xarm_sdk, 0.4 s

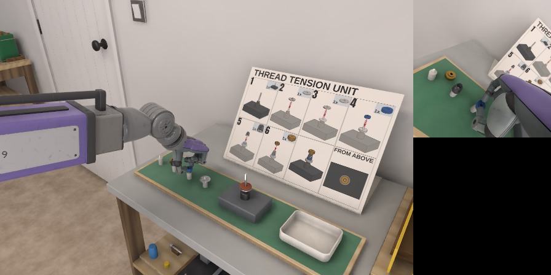R 667 49 42, -1 0 -100, 99 14 -1, 0, tips 18 33 104, 19 61 105, 7 33 70, -8 29 64, -17 31 57. Base. Camera 239 -523 531, 58 66 -48, 74 -67 -3
arm.set_servo_cartesian([667.4, 48.6, 41.8, -179.7, -0.1, 97.9])
arm.set_gripper_position(0)
arm.move_thumb(18.2, 33.2, 104.4)
arm.move_index(19.0, 61.1, 104.7)
arm.move_middle(6.9, 32.6, 69.8)
arm.move_ring(-7.5, 28.9, 64.4)
arm.move_little(-17.1, 30.7, 56.8)
base.move(0.0, 0.0, 0.0)

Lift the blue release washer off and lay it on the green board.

arm.set_servo_cartesian([667.1, 49.3, 34.8, -179.7, -0.1, 97.9])
arm.move_thumb(18.1, 38.6, 100.3)
arm.move_index(20.2, 52.8, 100.3)
arm.move_middle(6.9, 32.7, 69.8)
arm.move_ring(-7.7, 29.2, 63.5)
arm.move_little(-16.5, 30.7, 57.1)
base.move(-0.1, 0.0, 0.0)
